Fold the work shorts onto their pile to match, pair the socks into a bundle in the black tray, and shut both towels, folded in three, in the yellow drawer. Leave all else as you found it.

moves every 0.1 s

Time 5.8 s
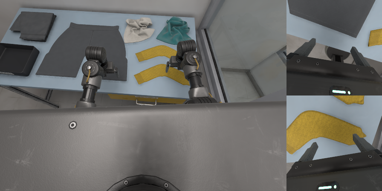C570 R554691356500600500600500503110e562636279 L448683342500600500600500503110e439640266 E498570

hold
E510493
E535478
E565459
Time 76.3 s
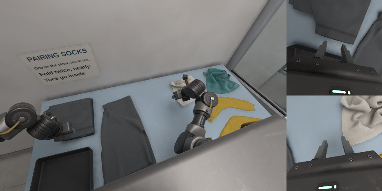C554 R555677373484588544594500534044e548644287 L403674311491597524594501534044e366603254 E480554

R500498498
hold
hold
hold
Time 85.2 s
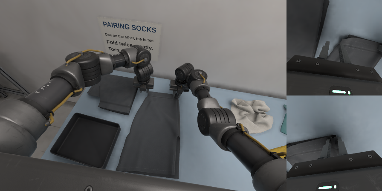C554 R555678373500600500599500488022e566614299 L503667375502598517599500489030e451582334 E508554

R503500500500500500495
R503500500
R503500500500500499493
R504500499
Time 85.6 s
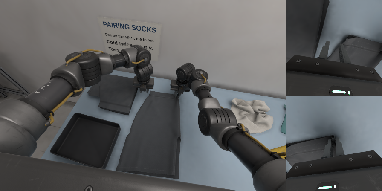C554 R556678373500600500599500488010e567615299 L503667375502598517599500489030e451582334 E508554

R503501499500500500497
R504501499
R503501499
R503501500
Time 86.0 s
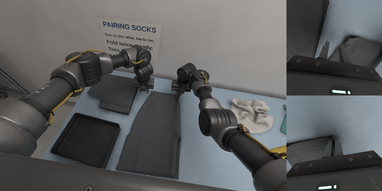C554 R557678372500600500599500488007e568615299 L503667375502598517599500489030e451582334 E508554

R501501500
hold
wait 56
R501500500500500503500 L502501503498501500500
R501499500500500506500 L505501506496502501504
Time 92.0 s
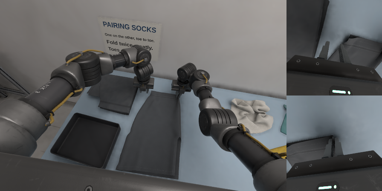C554 R557677373499600500599501488007e568615299 L503667375502599516599500488030e452582334 E508554

R501498500501500509500 L507500508495502501500
R501497500501500509500 L508500508495502501506
R501497499501500510500 L508500508495502501500
R500496500501500510500 L508499507496502501500
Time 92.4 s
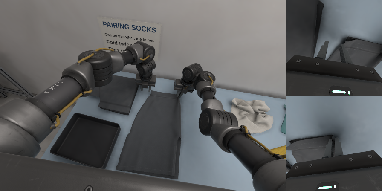C554 R557677372488599501599512488006e568616298 L506667378501599510599500485036e465579331 E508554

L505499504
L503499501499500500500e513503493
Le505506496
hold
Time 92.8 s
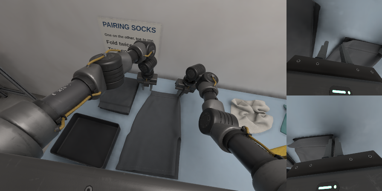C554 R557676372480598502597520488006e568616298 L508667379501600506599500484036e473580328 E508554

Le495506500
hold
Le490510501
Le491511500
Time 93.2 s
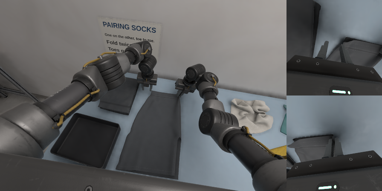C554 R558676372481598502597519488006e568616298 L508667379501600507599500484036e471582329 E508554

Le489513500
Le491514498
Le491516497
Le492516496
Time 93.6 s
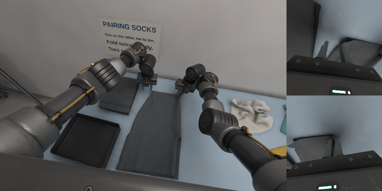C554 R558676372481598502597519488006e568616298 L508667379501600506599500484036e467587328 E508554

Le493515496
Le495518494
R500500500500500501500 L500500500500500500503e496518493
R500499500501500504500 L503500501498501500500e504506496
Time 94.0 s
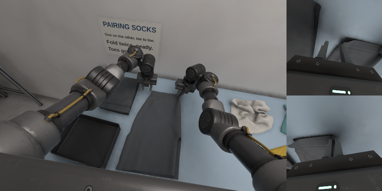C554 R558676372480598502597520488006e568616298 L507667379501600506599500484036e465594326 E508554

R501499500501500509500 L507500503496502501504e513487501
R502499499501500512500 L510500503496502501500
R502499500502500512500 L510500501497502501500
R501499499502500512500 L510501499498501501500
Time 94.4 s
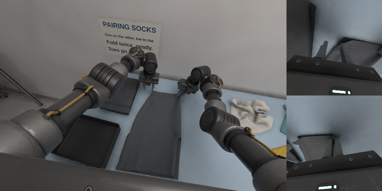C554 R558676372467594504593534489006e570616298 L510668380500600501598500482040e470589326 E508554

R501499499501500512500 L510502498e509499497
R501498499501500511500 L509504499500500500503e505507495
R502498500501500511500 L509506498e505507495
R502499500501500510500 L510506498e506505495
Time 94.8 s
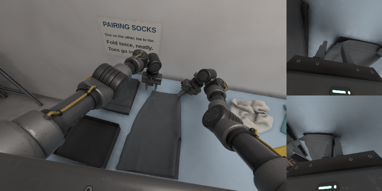C554 R558675372454588505588547489006e573614299 L514669379500600499598500481043e474589325 E508554

R502499500501500510500 L510506498e507505495
R502499499501500509500 L510506498e506504495
R502498500501500508500 L509505499e506504495
R501499500501500506500 L505504499
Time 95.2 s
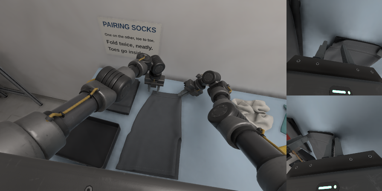C554 R559675372441580506580559490006e577612300 L518671378500600500598500481043e476590323 E508554

hold
hold
L500500500
hold
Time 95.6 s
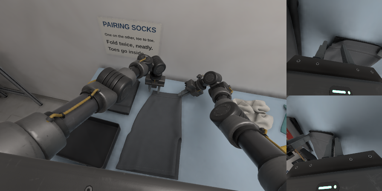C554 R559675372439579507578562491006e579612300 L519672378500600500598500481043e477591322 E508554

hold
hold
L501502499500500499500
L501505498500500497503e496509498
L501507498499500497500e495511496
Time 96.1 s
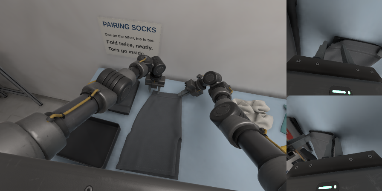C554 R559675372439579507578562491006e578612300 L519672378501600500598499481043e476592322 E508554

L500508498499500497500e495510497
L501508497499500496500e496507498
L501508497500500496500e495507499
L501506498500500497500
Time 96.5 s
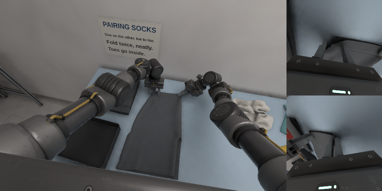C554 R559675372439579507578562491006e579612300 L519676377506600499598494481046e474596321 E508554

L501506497500500497500
hold
L500502499
hold
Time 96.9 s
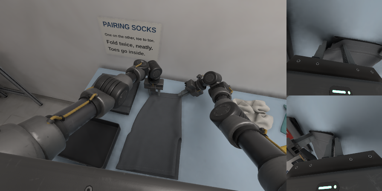C554 R559675372439579507578561491006e579612300 L520677376509600499598491481046e473597321 E508554

hold
hold
L500500500
L500501500
L500502500
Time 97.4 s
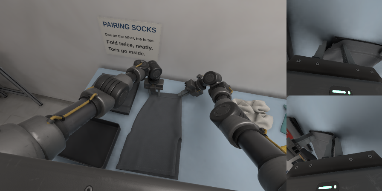C554 R559675372439579507578561491006e579612300 L520678376509600499598491481046e473597321 E508554

L500503500
hold
hold
L500501500
hold
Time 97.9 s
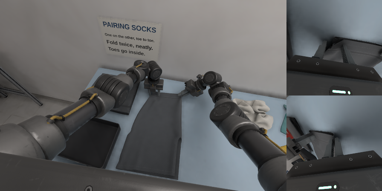C554 R559675372439579507578561491006e579612300 L520678376509600499598491481046e474597321 E508554

hold
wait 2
L500502499
L500502499500500500493
L501502499
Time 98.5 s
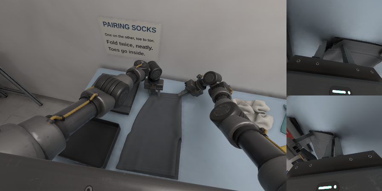C554 R559675372439579507578561491006e579612300 L520678376509600499598491481046e474597321 E508554

L502501499500500500487
L503501499
L502502500500500501492
L502502499
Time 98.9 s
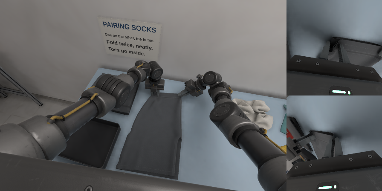C554 R559675372439579507578562491006e579612300 L521678376510600499598490481026e475596321 E508554

L501502499500500501492
L501502499
L501502500499500501493
L502503499
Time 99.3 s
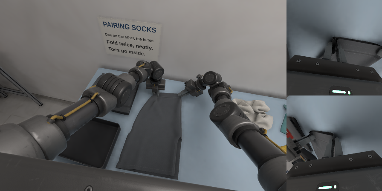C554 R559675372439579507578562491006e579612300 L523678376510600498598490481014e476595321 E508554

L501503499500499501493
L501502499
L500503500500500501495
L501503500500500501495
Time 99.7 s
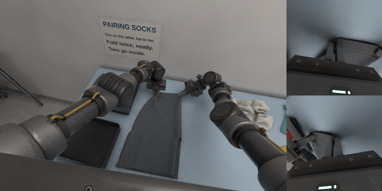C554 R559675372439579507578562491006e579612300 L524678376509600498598490481006e477595321 E508554

L501503499
hold
L500502500500500500500
L499502500
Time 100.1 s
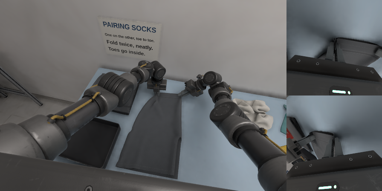C554 R559675372439579507578562491006e579612300 L524678376509600498598491481006e478594321 E508554

L499503500
hold
hold
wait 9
R500502501500500500503
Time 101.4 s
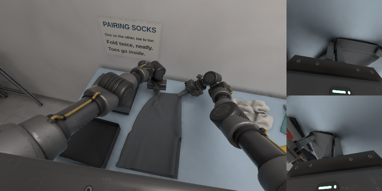C554 R559675372439579507578562491006e579612300 L524678376509600498598491481006e477594321 E508554

R499503501500500500495
hold
hold
hold
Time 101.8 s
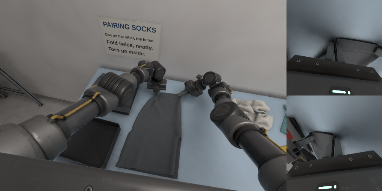C554 R559675372439579507578561491005e579612301 L524678376509600498598491481006e477594321 E508554

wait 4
Re505497501
Re509494503
Re512492503
R500498500502501499500 L500501500501499499500
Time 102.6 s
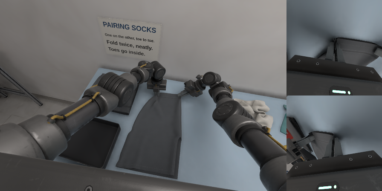C554 R559676372439579507578561491005e582610301 L524678376509600498598491481006e478594321 E508554

R499495497505502497500 L499498498503497497500e487513500
R498494495508504495500 L498496495503496495500
R498493494509504494500 L497494493503496494500
R498492493509504495500 L497493493503497494500e481524493
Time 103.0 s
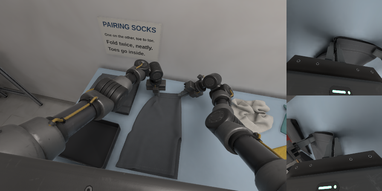C554 R559673371445581518582557493005e574618296 L524676374515599503598486485005e471602319 E508554

R499492493509504495500e469517485 L498492493503496494500e483522492
R500492493510505494500 L499492494503496494500
R499492493510505493500 L498492493504496494500
R499491493510505493500 L497491494504495494500
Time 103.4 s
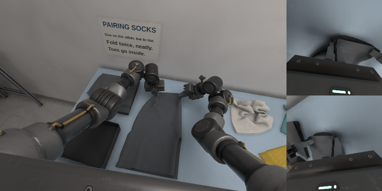C554 R558670368453582532586551495005e561625289 L523673371523597509597478489005e465611315 E508554

R499491493510505493500 L497491493504495494500
R500490493511506493500e488521472 L498491493504495493500
R501490493512506493500e497526464 L497491493505494493500
R501490492513506492500e505528458 L497490493505494493500
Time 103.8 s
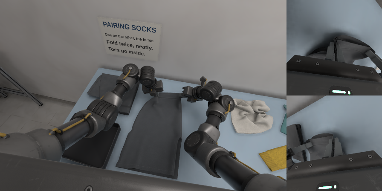C554 R558666365464580548590543495005e556632278 L523669369531594517595469495005e461620308 E508554

R500489492514506492500e510529452 L497490492505494493500
R500488491514507492500e516528448 L496490492505494493500
R501488492514507492500e524525445 L496490492505494492500
R501488491515507491500 L496489492506493492500
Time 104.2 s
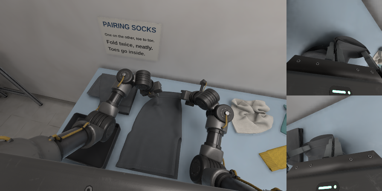C554 R557661362478573564594534494005e561643259 L522665365540588526591459499005e458628300 E508554

R500487491515507491500 L496489493506493492500
R500488490515508491500 L496489493506493492500
R501489490515508491500 L497490493506493492500
R503489488513506492500 L496489491507496493500
